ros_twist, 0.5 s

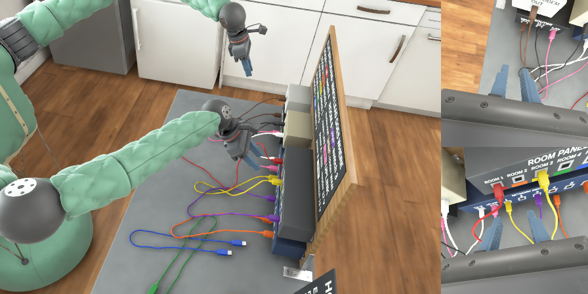R 982 57 140, 66 5 -75, 4 -100 -3, 44. L 887 416 213, 39 2 -92, 6 -100 0, 22. Camera 960 -644 902, -9 68 -72, 97 22 8

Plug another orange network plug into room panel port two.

right_twist: {linear: {x: -0.024, y: -0.001, z: -0.007}, angular: {x: 0.00, y: 0.00, z: 0.00}}
right_gripper: {position: 0.044}
left_twist: {linear: {x: 0.000, y: 0.000, z: 0.000}, angular: {x: 0.00, y: 0.00, z: 0.00}}
left_gripper: {position: 0.022}
